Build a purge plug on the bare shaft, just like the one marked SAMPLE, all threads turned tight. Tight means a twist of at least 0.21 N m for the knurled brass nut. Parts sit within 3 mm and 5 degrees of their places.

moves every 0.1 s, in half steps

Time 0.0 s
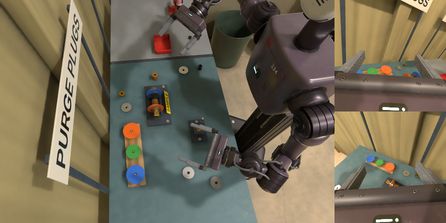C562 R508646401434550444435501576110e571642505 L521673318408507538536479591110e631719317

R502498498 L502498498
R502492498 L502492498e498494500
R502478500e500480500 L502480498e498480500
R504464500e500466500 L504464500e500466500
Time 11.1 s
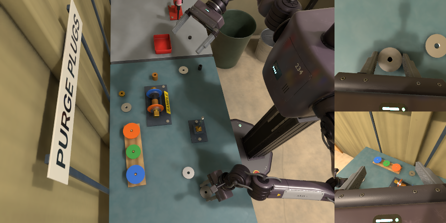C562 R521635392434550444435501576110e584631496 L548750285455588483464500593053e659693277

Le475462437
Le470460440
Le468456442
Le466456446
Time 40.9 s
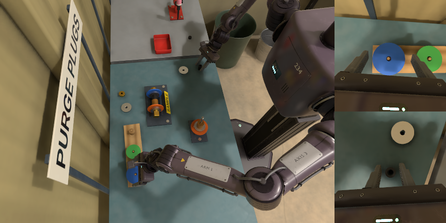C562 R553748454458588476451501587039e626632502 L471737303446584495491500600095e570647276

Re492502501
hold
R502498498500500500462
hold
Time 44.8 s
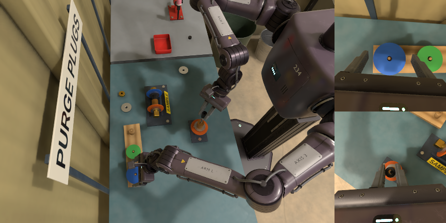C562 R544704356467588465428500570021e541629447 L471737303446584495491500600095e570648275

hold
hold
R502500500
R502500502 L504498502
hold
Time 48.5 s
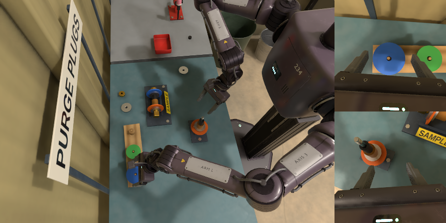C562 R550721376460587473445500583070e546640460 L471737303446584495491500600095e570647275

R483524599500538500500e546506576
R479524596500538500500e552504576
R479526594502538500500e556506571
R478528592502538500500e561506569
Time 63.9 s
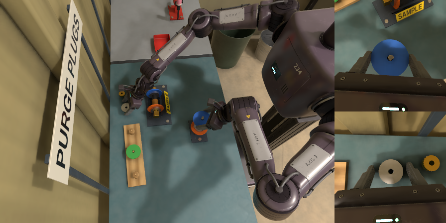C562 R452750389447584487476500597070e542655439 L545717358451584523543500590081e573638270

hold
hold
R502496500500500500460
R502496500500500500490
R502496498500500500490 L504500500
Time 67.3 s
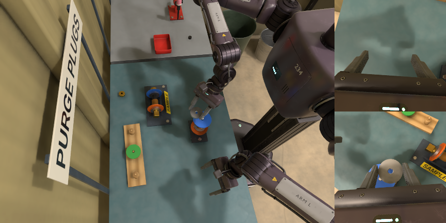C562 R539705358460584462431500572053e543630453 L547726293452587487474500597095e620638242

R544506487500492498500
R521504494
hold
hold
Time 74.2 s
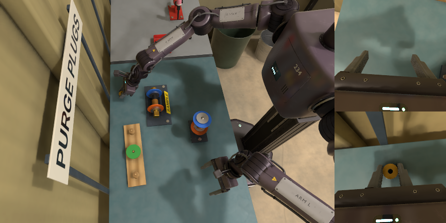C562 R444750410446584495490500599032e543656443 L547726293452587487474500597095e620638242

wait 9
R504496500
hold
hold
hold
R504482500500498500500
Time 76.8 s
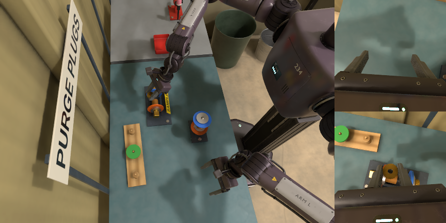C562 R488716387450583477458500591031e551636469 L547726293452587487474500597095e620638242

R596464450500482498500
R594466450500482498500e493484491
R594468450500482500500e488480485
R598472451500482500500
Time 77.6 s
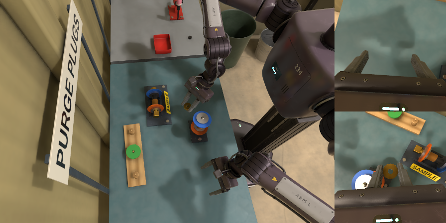C562 R530705365458584465435500576031e546631461 L547726293452587487474500597095e620638242

R586500455500484500500
R564502467500488498500
R542504483500492498500e487496468
R521502494
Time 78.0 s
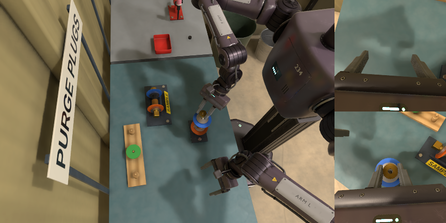C562 R543705357462584461429500570031e542630450 L547726293452587487474500597095e620638242

hold
hold
hold
hold
hold
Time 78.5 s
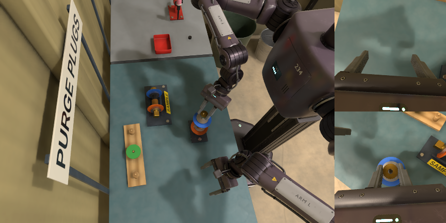C562 R545706357462584461428500570031e542630450 L547726293452587487474500597095e620638242

R502508500
R502516500
R502518502
R502514502500500502517
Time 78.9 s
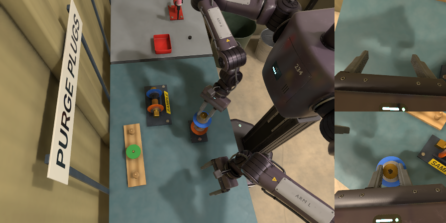C562 R545709356462584461428500570031e542632450 L547726293452587487474500597095e620638242

R502508502
hold
hold
hold
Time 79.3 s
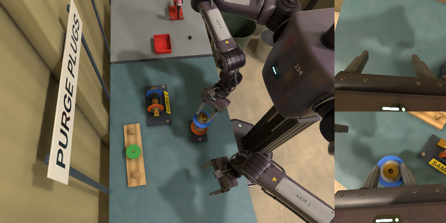C562 R545710356462584461428499570048e542633450 L547726293452587487474500597095e620638242

hold
hold
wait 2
R504498502502500496500
R504500504507500493500
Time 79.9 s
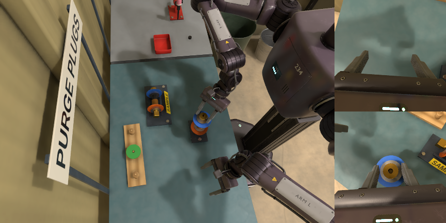C562 R545710357463584462428500570048e542632449 L547726293452587487474500597095e620638242

R502502502513500487500
R504502502518500482500
R506502505523500476500
R506502505525500475500e494468461
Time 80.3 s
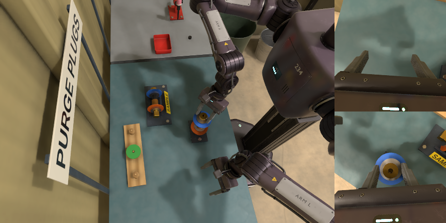C562 R545710357472592471428500570048e540630443 L547726293452587487474500597095e620638242

R504500504525500477500e495460453 Le494496501
R505500507525500477500e500456450
R505500507523500476500e501460454
R505500507520500480500e503468456
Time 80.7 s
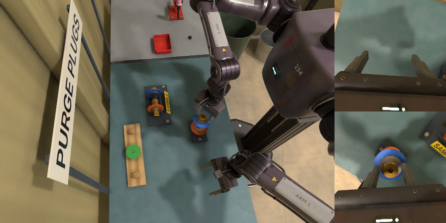C562 R546711358492599491428500570048e540621433 L547726293452587487474500597095e620638242

R504498504516500486500e504474462
R504500504509492491500e507472471
R502498502504454496500e513456477
R502498502502420500500
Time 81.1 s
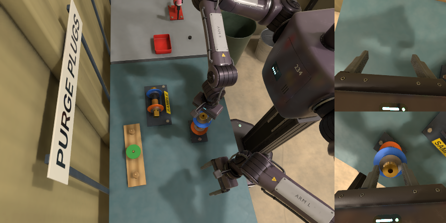C562 R546711358500600500419500558048e542613427 L547726293452587487474500597095e620638242

R504498502500440500500
hold
hold
R500500502500500500460
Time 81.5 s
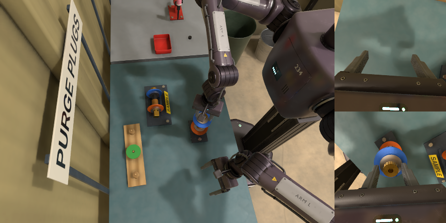C562 R546711358500600500406500535048e542611426 L547726293452587487474500597095e620638242

R502500502500500500460
R502498502500500500460
R502498502
R502498502500500500463
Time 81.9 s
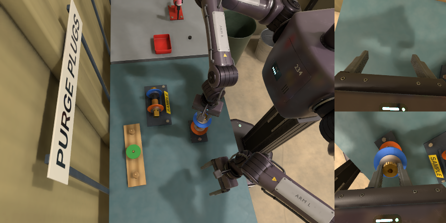C562 R546711358500600500406500535030e542611426 L547726293452587487474500597095e620638242

hold
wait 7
R502500504
hold
hold
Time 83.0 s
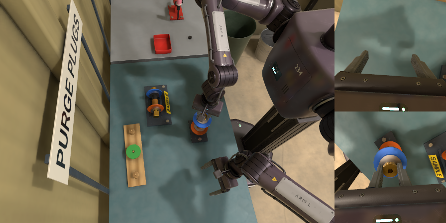C562 R546711358500600500406500535029e542611426 L547726293452587487474500597095e620638242

R504502504500546500500e498506498
R504502504500592500500
R502502504500610500500
R502502504500612500500e494518503
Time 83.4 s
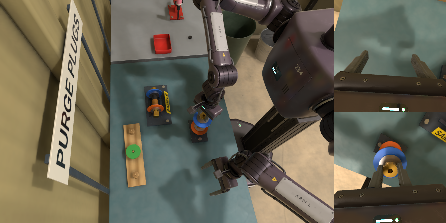C562 R546711358500600500438500578029e541614427 L547726293452587487474500597095e620638242

R502502502500612500500e498504496
R504504502500612500500e498506496
R502504502500612500500e500500496
R502504502500610500500
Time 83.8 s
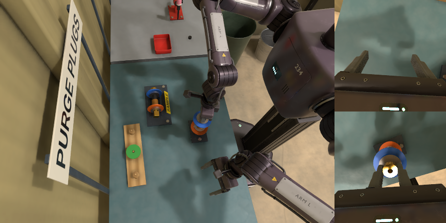C562 R546711358500600500527500596029e541614427 L547726293452587487474500597095e620638242

R502504502500610498500e501500494
R502504504500612498500
R504504504500612500500e498504500
R504504502500612500500e501498494
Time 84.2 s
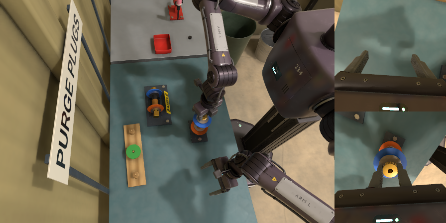C562 R546711358500600500589500545029e541614427 L547726293452587487474500597095e620638242

R504506502500612500500e498504496
R502504502500612500500e501500494
R502506502500612498500
R502506502500612498500e498506498
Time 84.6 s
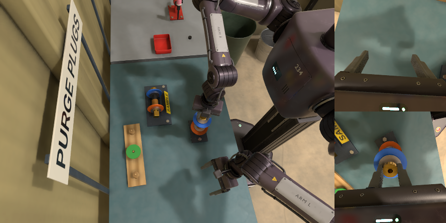C562 R546711358500600500596500474029e541615427 L547726293452587487474500597095e620638242

R504504504498610500500e500502500
R504504502500604500513
R502504502500566498500
R502504502500524500500
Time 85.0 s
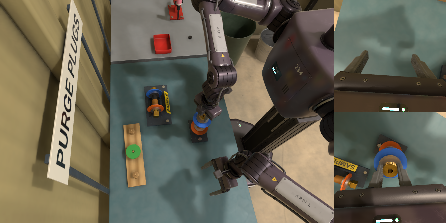C562 R546711358500600500557500418036e541616427 L547726293452587487474500597095e620638242

hold
hold
R502498502
hold
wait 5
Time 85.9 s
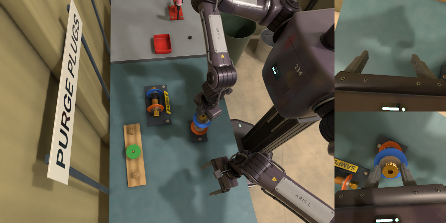C562 R546712358500600500556500417042e541617427 L547726293452587487474500597095e620638242

R500500502500454500500e502488496
R500500502500408500500
R502498502500394500500e509470489
R504498502500392500500
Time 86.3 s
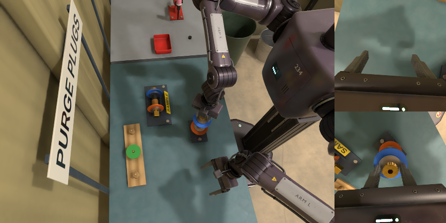C562 R546712358500600500591500458042e542612426 L547726293452587487474500597095e620638242

R502498502500392500500
R502498502500392500500e509474489
R502498502500392500500
R504498504500392500500e514470485
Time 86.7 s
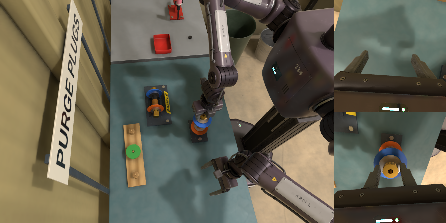C562 R546712358500600500593500538042e544606424 L547726293452587487474500597095e620637242

R502498504500392500500
R502498502500392500500
R502498502500392500500e514474485
R502498502498392500500
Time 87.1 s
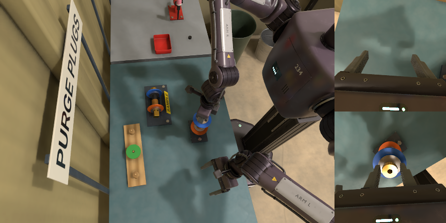C562 R546711358500600500536500593042e547600421 L547726293452587487474500597095e620638242

R502498502498390500500e518472484
R502500502500392502500
R502498502500392502500
R502498502500392500500e520474480
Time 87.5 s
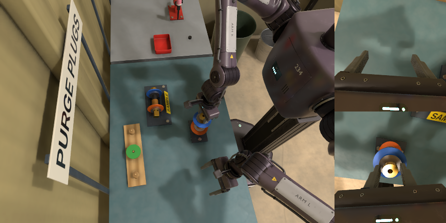C562 R546712358500600500465500594042e551594418 L547726293452587487474500597095e620638242

R502498502500392500500
R502498502500392500500
R502498502500392500500e525476477
R502498502500392500500e516484484
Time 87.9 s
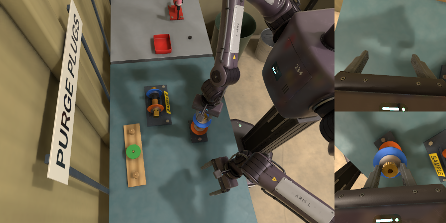C562 R546711358500600500404500528042e556588413 L547726293452587487474500597095e620638242

R502500502500392500500
R502500502498392500500e498502498
R502498504500392500500e496504502
R502498502500390500500e498504500
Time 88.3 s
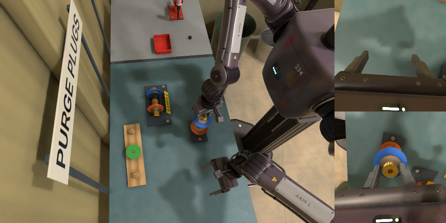C562 R546711358500600500414500449042e557587412 L547726293452587487474500597095e619637242

R502500502500392500500e498504498
R502500502500392500500e503500494
R502498502500392500500
R502498502500398500500
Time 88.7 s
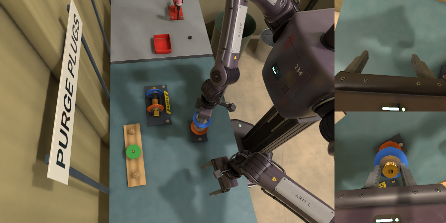C562 R546711358500600500479500402042e559586411 L547726293452587487474500597095e620638242

R502498502500438500500
R502500502500478500500
hold
R502498502500500500460
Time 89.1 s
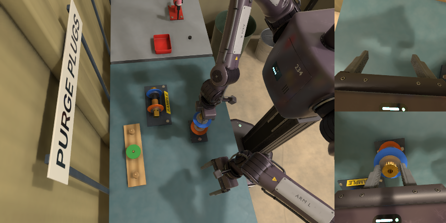C562 R546711358500600500508500400042e561585409 L547726293452587487474500597095e620638242

R502498502500502500460
R502498502500502500460
hold
hold
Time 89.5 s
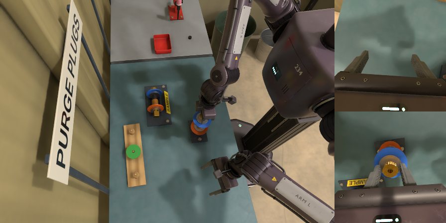C562 R546711358500600500507500400036e561585409 L547726293452587487474500597095e620638242

R502500502498500500465
hold
hold
hold
hold
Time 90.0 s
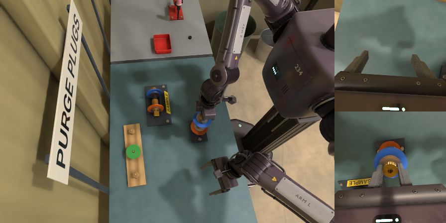C562 R546711358500600500507500400031e561585409 L547726293452587487474500597095e620638242

hold
hold
R502500502500544500500
R502500502500588500500
R502500502500604500500
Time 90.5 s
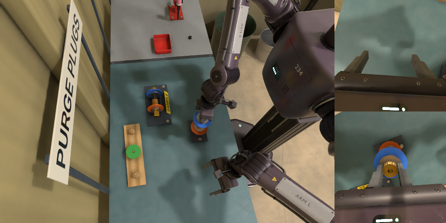C562 R546711358500600500474500403031e558587411 L547726293452587487474500597095e620638242

R502500502500604500500
R502500502500606500500e476524517
R502500502500606500500
R502500502500606500500
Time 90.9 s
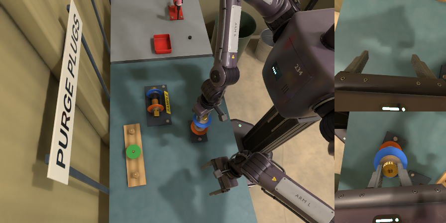C562 R546711358500600500413500451031e553592416 L547726293452587487474500597095e620638242

R502500502500604500500
R502500502500604500500
R502500502500606500500e483526512
R502500502500606500500
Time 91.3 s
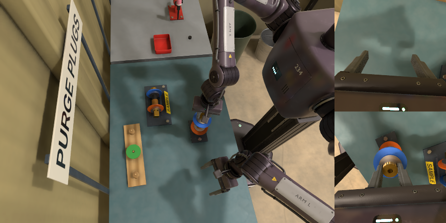C562 R546711358500600500404500528031e549598420 L547726293452587487474500597095e620638242

R502500502500604500500
R502500502500606500500
R502500502500606500500e487526509
R502500502500604500500
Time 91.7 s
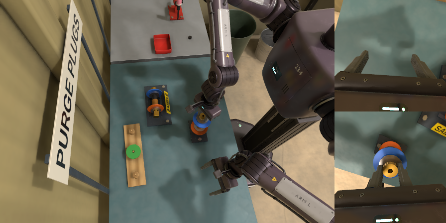C562 R546711358500600500453500588031e545604423 L547726293452587487474500597095e620638242

R502500502500606500500
R502500502500606500500
R502500502500604500500e491522505
R502500502500604500500
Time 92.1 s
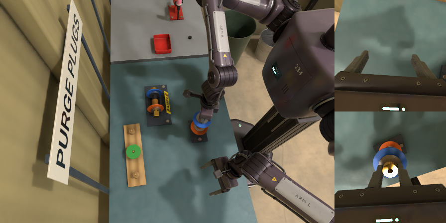C562 R546711358500600500530500595031e543610425 L547726293452587487474500597095e620638242

R502500502500606500500
R502500504500606500500
R502500504500604500500e496516502
R502500502500604500500e500498496
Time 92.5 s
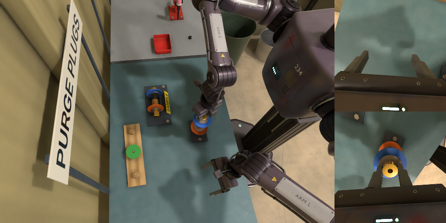C562 R546712358500600500589500545031e541615427 L547726293452587487474500597095e620638242

R502500502500606500500
R502500502500606500500e500498496
R502500502500604500500e500496496
R502500502500606500500
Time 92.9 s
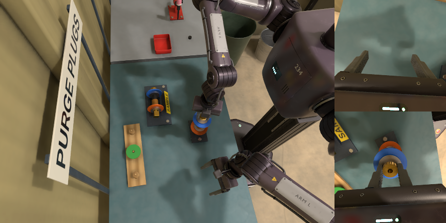C562 R546712358500600500595500468031e541614426 L547726293452587487474500597095e620638242

R502500504500598500511e493524505
R502500504500562500500
hold
hold
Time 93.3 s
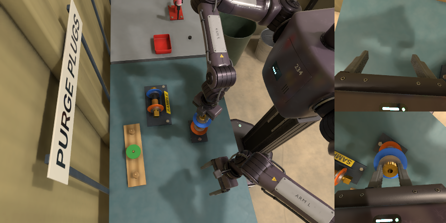C562 R546712358500600500569500428035e540618427 L547726293452587487474500597095e620637242

R502500502500500500500
hold
hold
hold
R504498502500454500500
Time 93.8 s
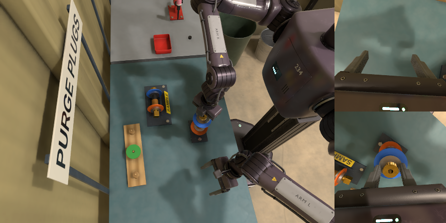C562 R546712358500600500572500431042e540618427 L547726293452587487474500597095e620637242

R504498502500406500500e507476493
R502498502498390500500
R500498502498390500500e509472491
R500498502500392502500
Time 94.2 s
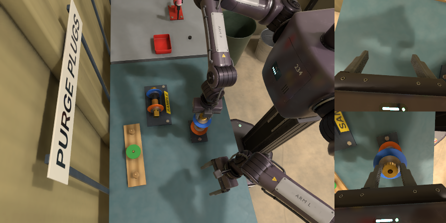C562 R546712358500600500600500506042e542612426 L547726293452587487474500597095e620638242

R502498502500390502500
R504500502500390500500e510476487
R502500502500390500500
R502498502500390500500e514470485
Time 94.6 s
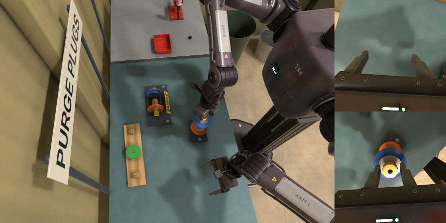C562 R546712358500600500563500578042e544606424 L547726293452587487474500597095e620638242

R502498502500388500500
R502498502500390500500
R502498502498390500500e516472486
R502498502498390500500
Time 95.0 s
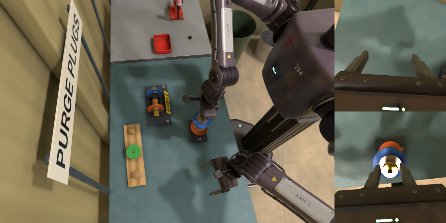C562 R546712358500600500484500599042e547600421 L547726293452587487474500597095e620638242

R502500502500390502500
R502500502500390502500e519474478
R502498502500390500500
R502498502500390500500
